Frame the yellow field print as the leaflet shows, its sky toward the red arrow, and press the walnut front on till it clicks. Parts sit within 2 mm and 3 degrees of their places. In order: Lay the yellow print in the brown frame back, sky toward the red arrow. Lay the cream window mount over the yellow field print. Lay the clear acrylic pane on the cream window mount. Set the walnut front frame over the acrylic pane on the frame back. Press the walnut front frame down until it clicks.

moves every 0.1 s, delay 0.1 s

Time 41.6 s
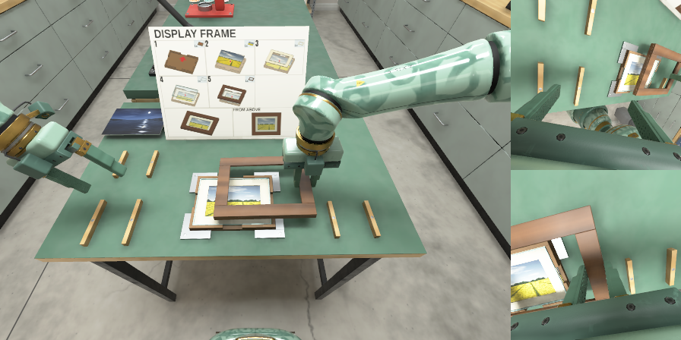C552 R522610325504600496600496500027e584526304 L425594318549587502587451500110e365535252 E500552

R457502495
R467502498
R483501499
R495500499
hold
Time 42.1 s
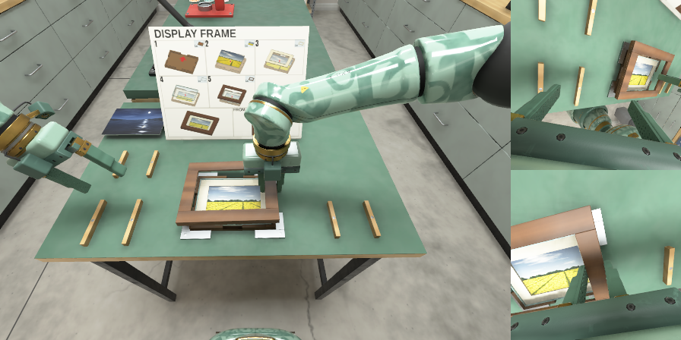C552 R510611324504600497600496500027e572528307 L425594318550587502587450499110e365535252 E500552

hold
R503505496
R505509492
R504510494
R502508497500500501500
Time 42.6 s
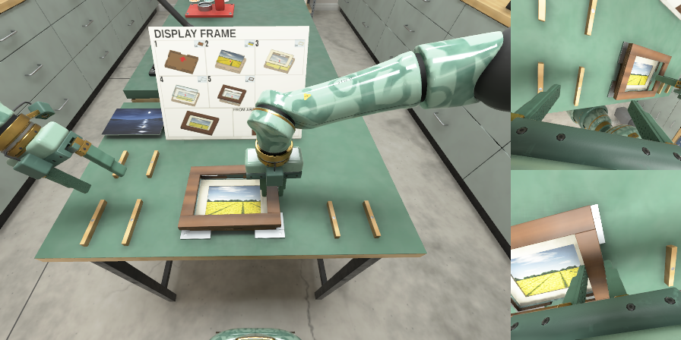C552 R511615322503600497600497500027e573530307 L425594318550587502587450500110e365535252 E500552

R502505497
R504502496
R504503497502500502500
R501506498504500504500
R500506500
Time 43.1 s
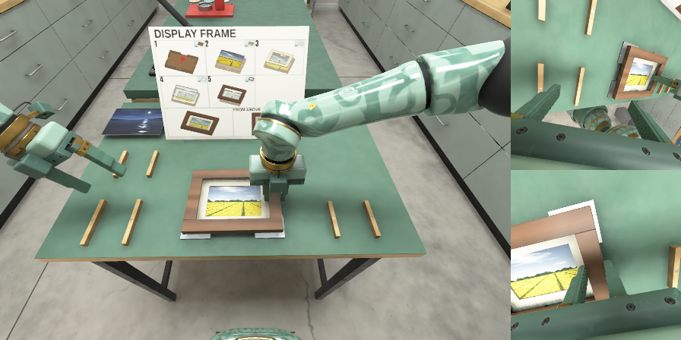C552 R513618321500600500600500500027e576532307 L425594318550587502587450500110e365535252 E500552

R499504501
R498502501
R499501500500500500514
hold
hold
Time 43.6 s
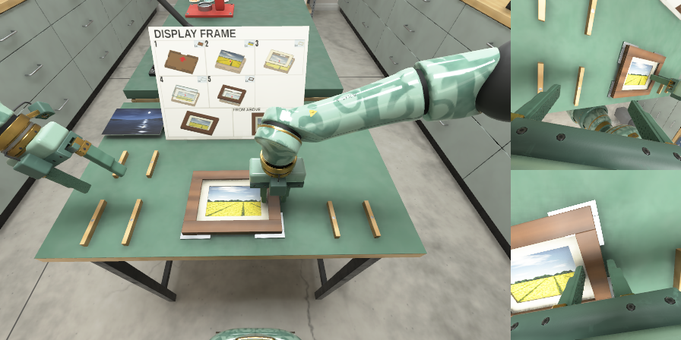C552 R512619321500600500600500500041e576533307 L425594318550587502587450500110e365535252 E500552

hold
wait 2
R496492499500493500500
R492484500500485500500
R487484500500476500500
R483488500500469501540
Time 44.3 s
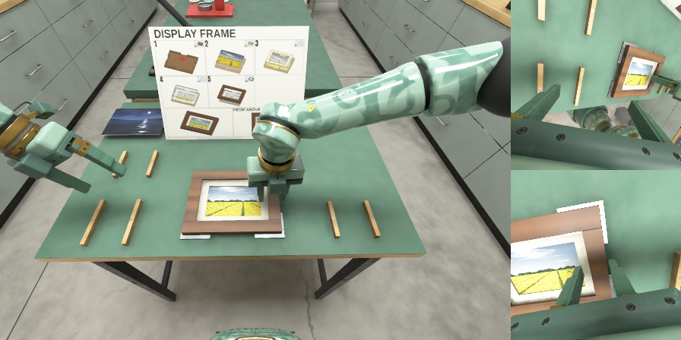C552 R510615321500600500599500515041e573529307 L425594318550587502587450500110e365535252 E500552

R481492500500466501540
R481495500500465500540
R482498500500465500538
R482499500500465500500
R482500500500465501500
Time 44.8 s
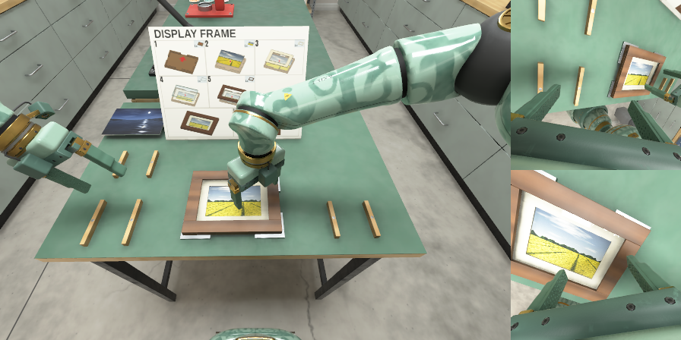C552 R500612321500600499570501571110e563527308 L425594318550587502587450500110e365535252 E500552

R481501500500465501500
R481502500500465500500
R482504500500466500500
R485506499500472500500
R490508499500479501500
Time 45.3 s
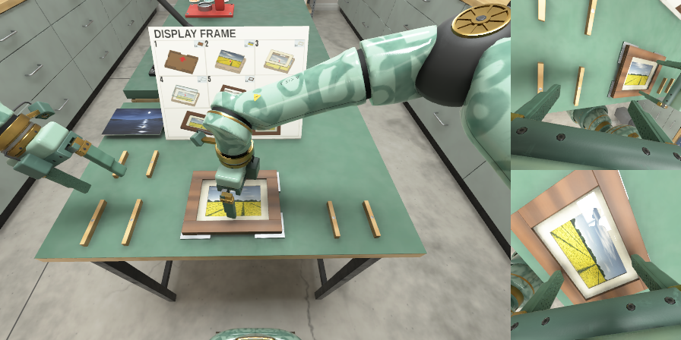C552 R490614322500600499514501599110e553529308 L425594318550587502587450500110e365535252 E500552

R495509500500489501500
R498509500
R500508500
R500508499
R501510499
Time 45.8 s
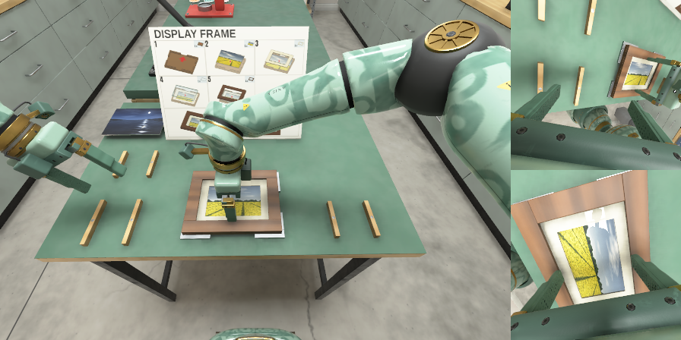C552 R488617322500600500500500600109e551531308 L425594318550587502587450499110e365535253 E500552

R501512499
R500512500499500500500
hold
hold
R505498499
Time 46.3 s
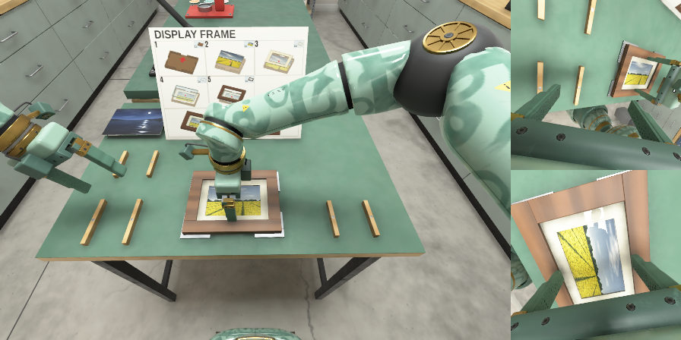C552 R488618322500600500500500600109e551531309 L425594318549587502587451499110e365535253 E500552

R511484498
R524466497
R538457495
R549459493
R554465493
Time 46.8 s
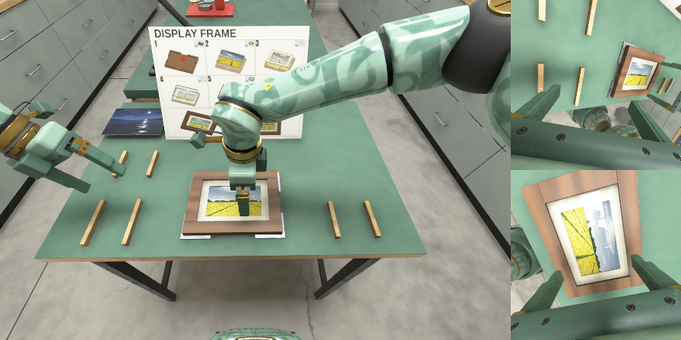C552 R500604320499600500499500600110e568519306 L425593318550587502587450499110e365535252 E500552

R556470493e553472482
R555473492
R547478492
R536485494
R520493497
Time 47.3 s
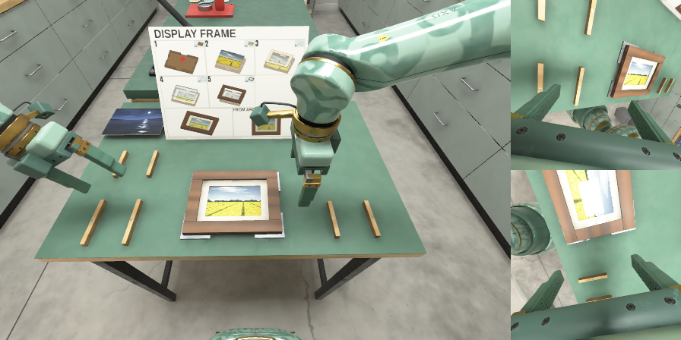C552 R528589316499600500499500600110e593508296 L425593318550587502587450499110e365535252 E500552

hold
R501499500
hold
hold
hold
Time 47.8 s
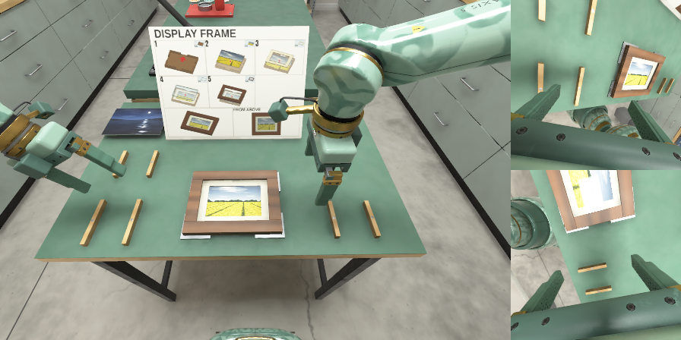C552 R530589316500600499500501600110e595508295 L425594318550587502587450500110e365535252 E500552

hold
hold
hold
hold
hold
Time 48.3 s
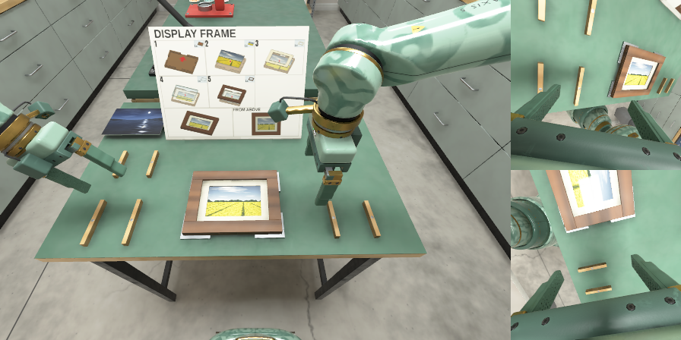C552 R530589316500600499500501600110e594508295 L425594318550587502587450500110e365535252 E500552

hold
hold
hold
hold
hold
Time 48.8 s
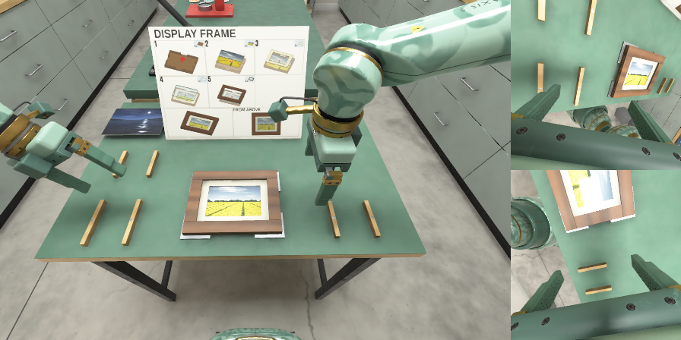C552 R530589316500600499500501600110e594508295 L425594318550587502587450500110e365535252 E500552

done
